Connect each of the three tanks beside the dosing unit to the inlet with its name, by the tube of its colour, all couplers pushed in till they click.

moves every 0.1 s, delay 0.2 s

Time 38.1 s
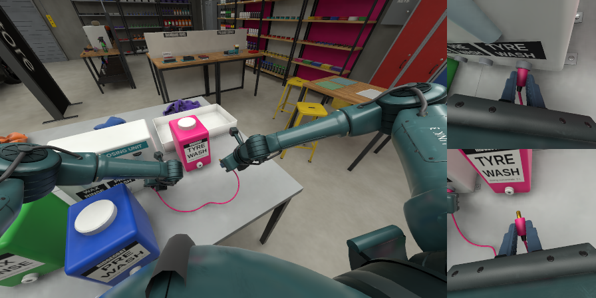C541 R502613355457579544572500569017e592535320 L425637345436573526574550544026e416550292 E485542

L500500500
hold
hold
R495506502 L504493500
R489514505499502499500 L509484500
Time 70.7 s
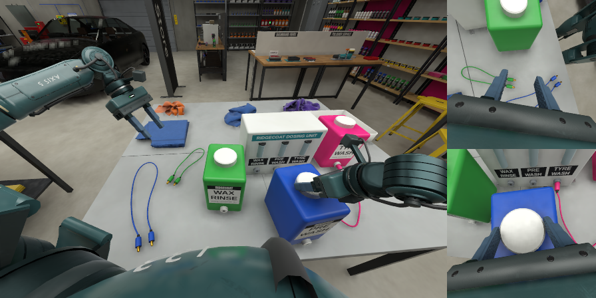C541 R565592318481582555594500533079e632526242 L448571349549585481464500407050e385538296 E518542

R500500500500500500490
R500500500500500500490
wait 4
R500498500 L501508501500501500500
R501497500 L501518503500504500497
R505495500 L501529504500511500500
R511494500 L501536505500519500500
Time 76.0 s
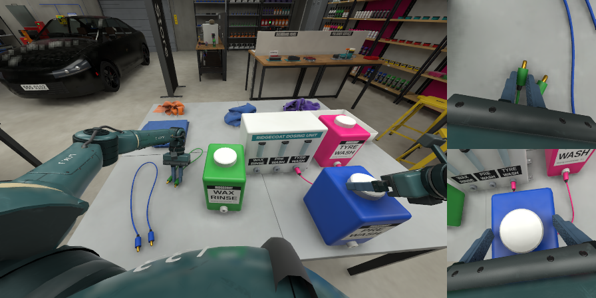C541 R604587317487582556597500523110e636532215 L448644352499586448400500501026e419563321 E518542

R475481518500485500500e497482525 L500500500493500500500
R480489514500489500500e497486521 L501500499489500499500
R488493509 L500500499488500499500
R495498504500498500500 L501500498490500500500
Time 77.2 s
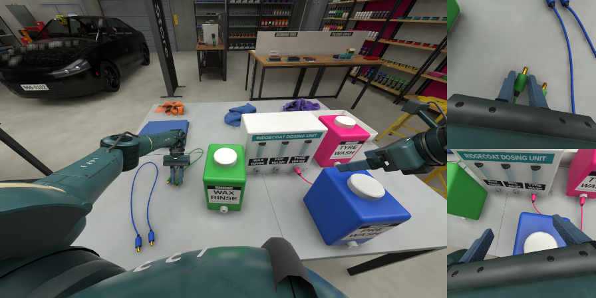C541 R592576324475582552590500544110e635526226 L448645351501574433400500499018e434569324 E518542

L500499500
L500494500500499501500
L499488499500497500500
L494482494500492500500
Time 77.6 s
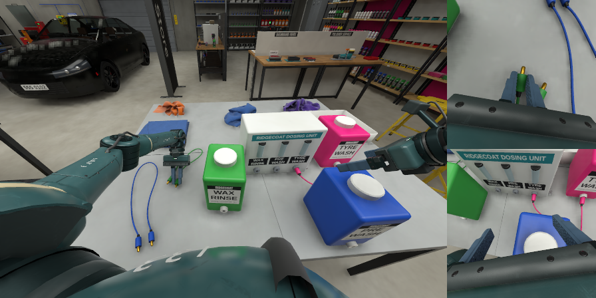C541 R592576324475582552590500544110e635526226 L448644351501574433400500499017e433568324 E518542

L488479488500488500500
L485483484500488500500
L486489484500490500500
L489494489500493500500
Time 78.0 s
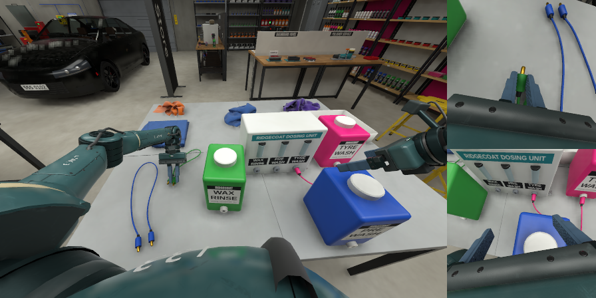C541 R592576324475582552590500544110e635526226 L445637348509574434401500486017e417563320 E518542

L492497493
hold
L499500499
hold
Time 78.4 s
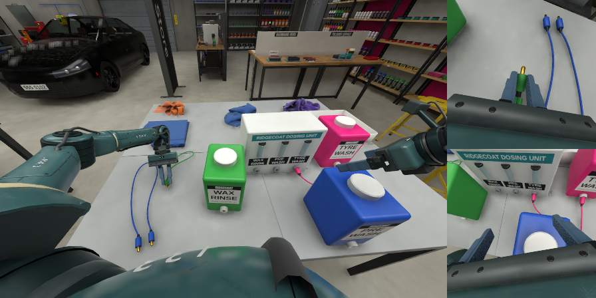C541 R592576324475582552590500544110e635526226 L441635344514575435402500478017e410561317 E518542

hold
hold
B500498501
B499494502
B497488505
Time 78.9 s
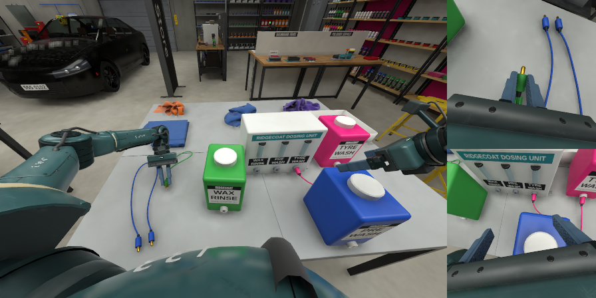C541 R592576324475582552590500544110e635526226 L441635344514574435402500478017e410561317 E518542

B495482508
B493476511
B492472512
B491468514
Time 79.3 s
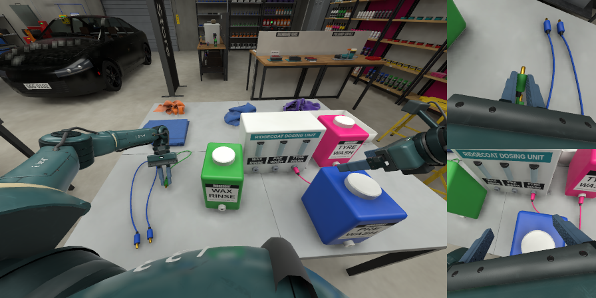C541 R592576324475582552590500544110e635526226 L441635344514574435402500479017e410561317 E518542

B491465515
B491463516
B490463516
B490464516
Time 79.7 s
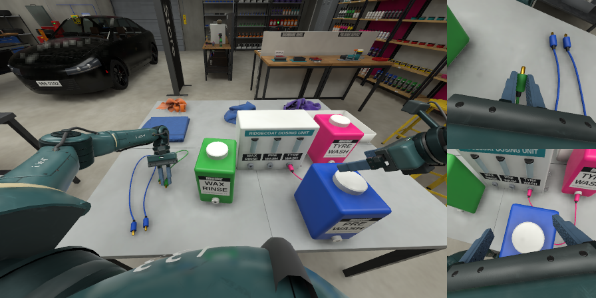C541 R592576324475582552590500544110e637526226 L441635344514574435402500479017e411561315 E518542

B491466515
B492469514
B493473512
L500500500 B494478510
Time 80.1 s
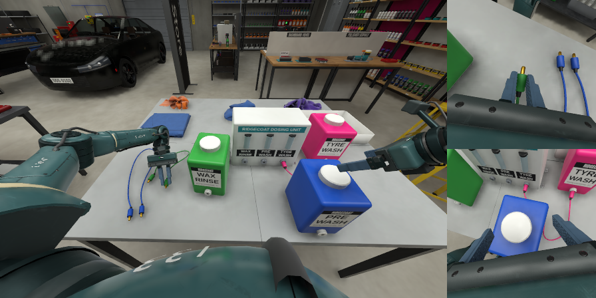C541 R592576324475582552590500544110e636526226 L441635344514575435402500479017e411561316 E518542

B496483507
B497489505
hold
hold
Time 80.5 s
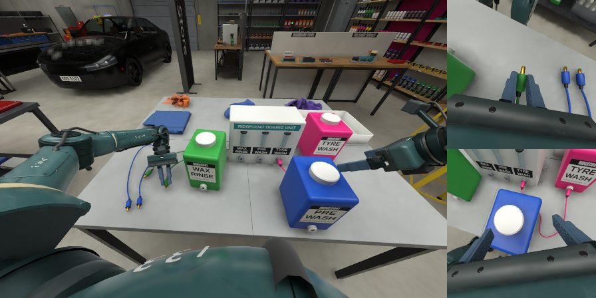C541 R592576324475582552590500544110e635526226 L441635344514575435402500479017e410561317 E518542

hold
hold
hold
L505499493500497500500
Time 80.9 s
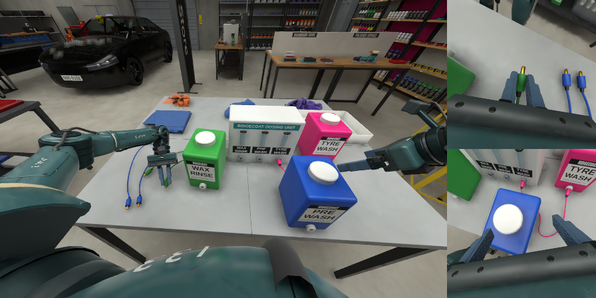C541 R592576324475582552590500544110e635526226 L441635344514574435402500478017e410561317 E518542

L510499486501492500500
L515499481502485500500
L518499480504478500500
L519499482505473500500
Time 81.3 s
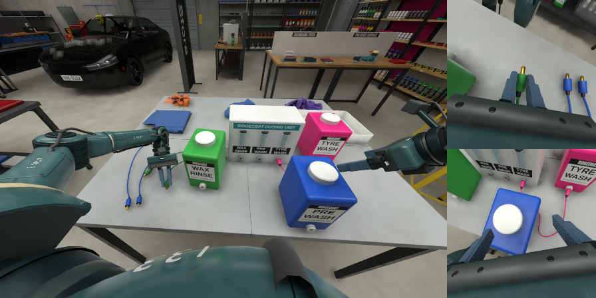C541 R592576324475582552590500544110e635526226 L444634340519575437404500471017e404560313 E518542

L519499484505471501500
L520499486506471502500
L520500487507471503500
L520500488508471504500
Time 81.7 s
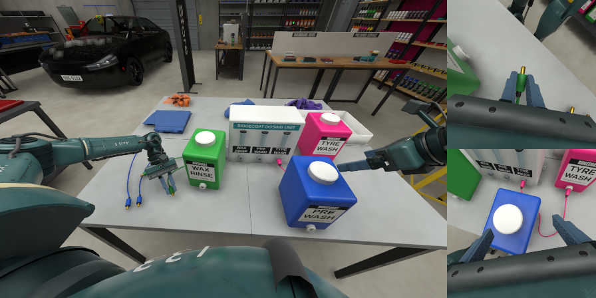C541 R592576324475582552590500544110e635526226 L452634332539579453422501438017e392556302 E518542

L520500489507471505500
L523500489507472506500
L526500489507472507500
L529500490507474508500
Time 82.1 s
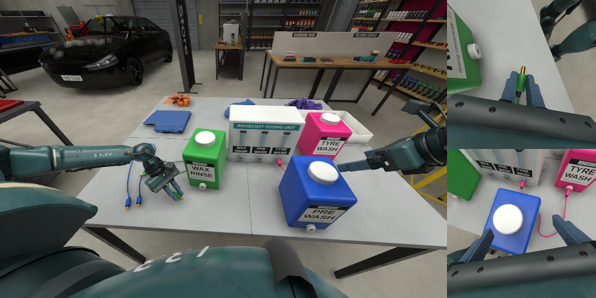C541 R592576324475582552590500544110e635526226 L461634328547586480453505412017e385552295 E518542

L531500491506475508500
L534500493505475508500
L537500495505474508500
L540499498505472507500
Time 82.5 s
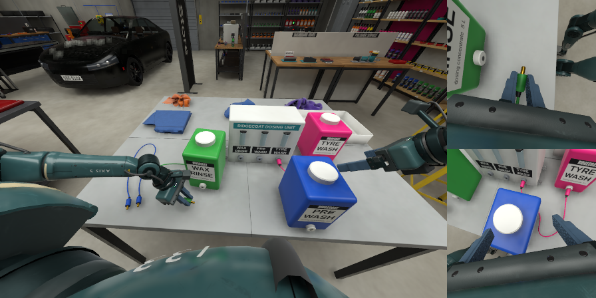C541 R592576324475582552590500544110e635526226 L475634323538592506490510401017e388555298 E518542

L543498500505470506500
L544499501505469505500
L546499503505469503500e563534528
L543500507505470502500e563528522
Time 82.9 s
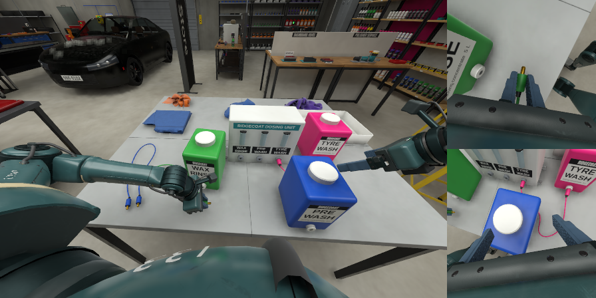C541 R592576324475582552590500544110e635526226 L490634322525594522524516404017e407569311 E518542

L540499513505471501500
L536500518505471500500
L532500523506471499500
L527500528507471499500e547505506
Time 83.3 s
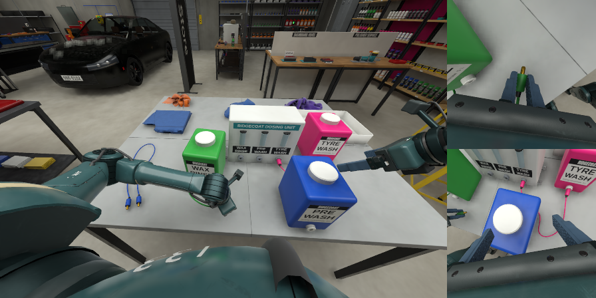C541 R592576324475582552590500544110e635526226 L509634327507592537564524427017e432579318 E518542

L522500531508471499500e545491510
L520500536510473500500e545480513
L518501542512474500500e547475511
L515501548513479501500e543474508
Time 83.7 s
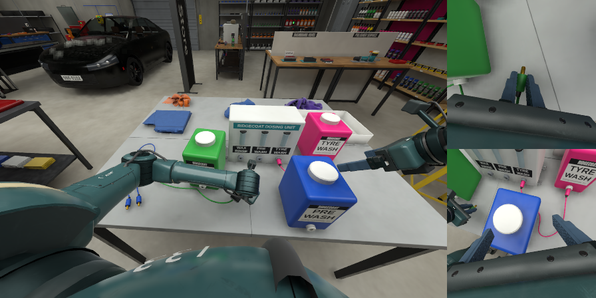C541 R592576324475582552590500544110e635526226 L519635340490587547588531463017e451577322 E518542

L511501554513485501500e536481503
L507502551510491501500
L503503544506495501500
L501503532503498501500
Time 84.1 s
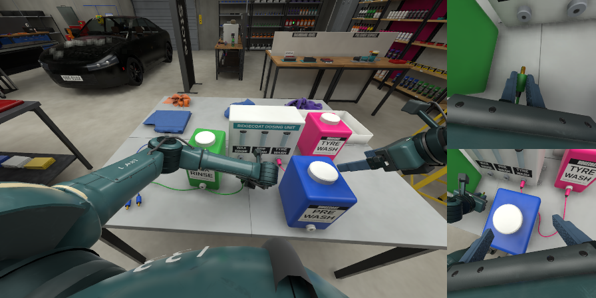C541 R592576324475582552590500544110e635526226 L524635359476579557593536489017e467569323 E518542

L500502521
L500501511501500500500
hold
hold
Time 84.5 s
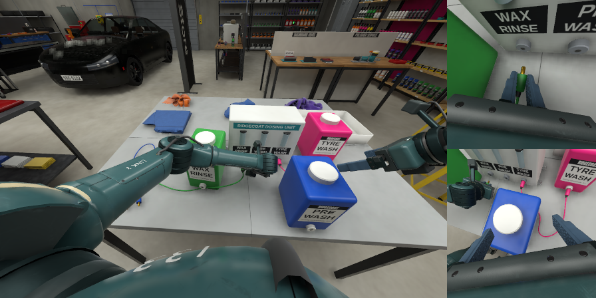C541 R592576324475582552590500544110e635526226 L524636371473576559593537494017e471569322 E518542

hold
hold
L498502505500499500500
L496503511
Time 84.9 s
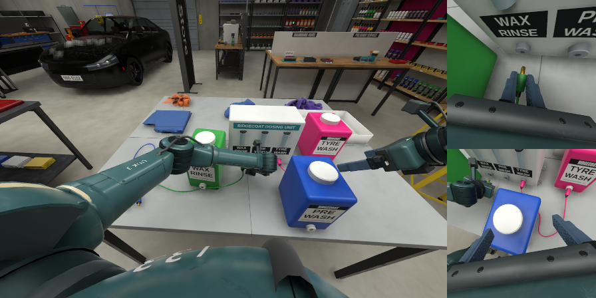C541 R592576324475582552590500544110e635526226 L524636372473576560593537494017e471569322 E518542

L496503513500498500500
L496501512
L498501510
L499500508
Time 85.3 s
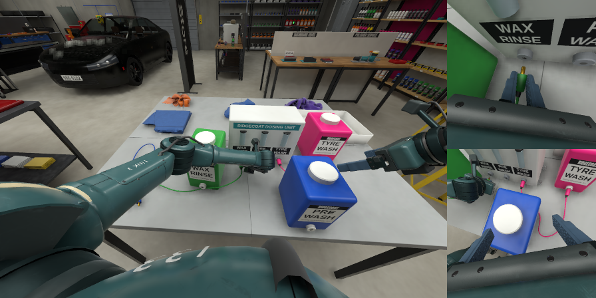C541 R592576324475582552590500544110e635526226 L523637376472576559593537496017e472569322 E518542

L501500507
L501500507
L501500506
L500500505
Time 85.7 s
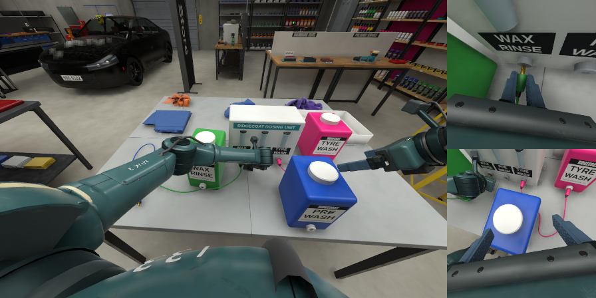C541 R592576324475582552590500544110e635526226 L523637380472576559593537496017e473569322 E518542

hold
L500501503
hold
hold
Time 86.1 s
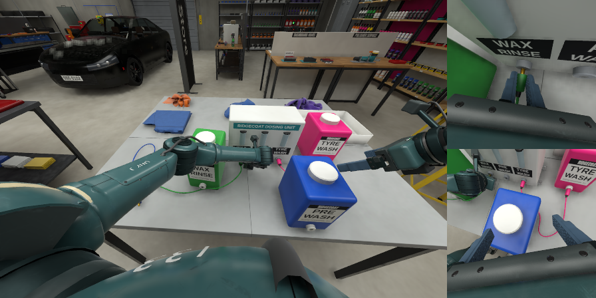C541 R592575324475582552590500544110e635526226 L523637381472576559593538496017e474569322 E518542

L500501506
L500501510
L500501513
L500501512500500500500
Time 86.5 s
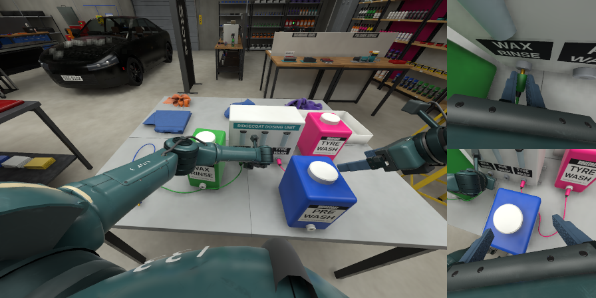C541 R592575324475582552590500544110e635526226 L523637382472576559593538496017e475569322 E518542

hold
hold
hold
hold
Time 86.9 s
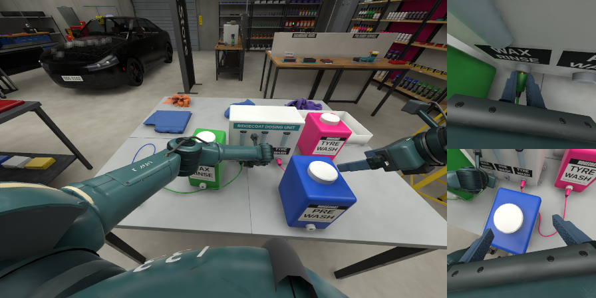C541 R592575324475582552590500544110e635526226 L523637383471577557592538496017e476569321 E518542

L499502506
L499502503502501499510
L499502501501501499507
L500501499
L500502495
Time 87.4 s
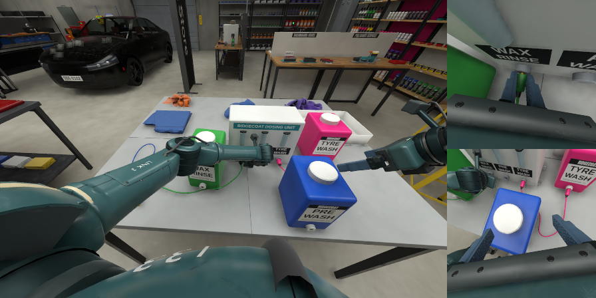C541 R592575324475582552590500544110e635526226 L523637383471576558593538497024e475569322 E518542

L499501492
L499500493
hold
hold
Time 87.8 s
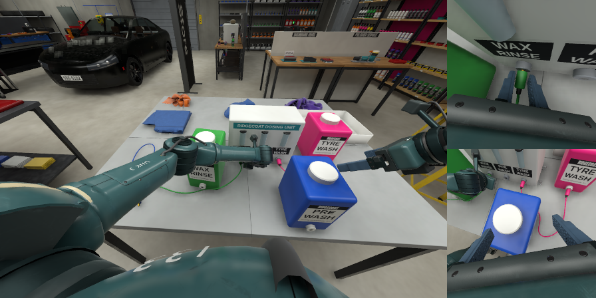C541 R592576324475582552590500544110e635526226 L523637380472576559593537496024e473569322 E518542

L500500500500500500476
L500500500
hold
hold
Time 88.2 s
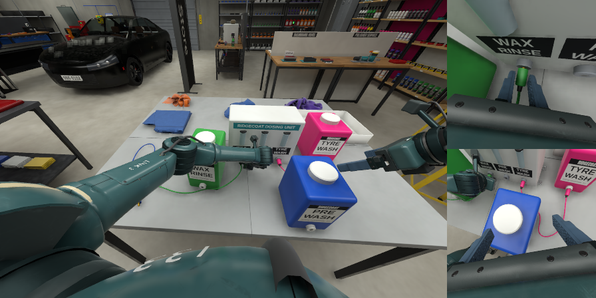C541 R592576324475582552590500544110e635526226 L523637380472576559593537496018e473569322 E518542

L500500501
L500501504
L500501508
L500502512
L500502515
